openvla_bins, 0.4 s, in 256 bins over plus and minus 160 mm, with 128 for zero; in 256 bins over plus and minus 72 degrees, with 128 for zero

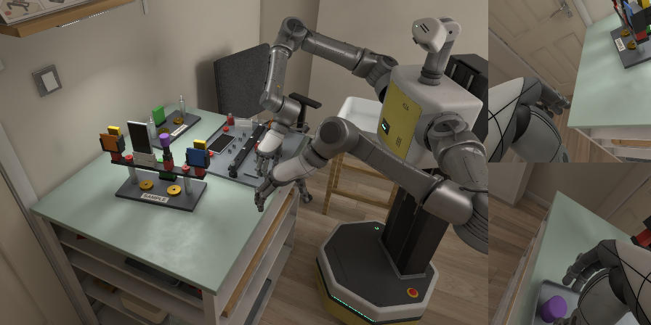R 93 30 1288, 0 79 61, -68 45 -59, 45, tips 14 20 134, 26 81 135, 7 81 135, -11 44 71. L 102 97 924, 0 79 61, 99 -7 9, 104, tips 9 10 133, 25 -112 135, 6 -113 135, -11 -113 131. Base. Camera 872, 0 -79 -61

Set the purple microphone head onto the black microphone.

128 146 142 128 128 128 110 128 128 128 128 128 128 128 128 128 128 128 128 128 128 128 128 128 128 255 128 128 128 128 128 128 128 128 128 128 128 128 128 128 128
